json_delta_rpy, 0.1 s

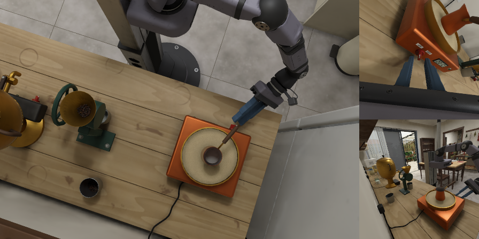R 429 -269 52, -41 -77 -49, -77 0 64, 28. Camera 246 -431 1104, -3 9 -100, 95 32 0

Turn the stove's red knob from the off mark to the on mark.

{"arm": {"position": {"x": -2.6, "y": -5.3, "z": -3.2}}}
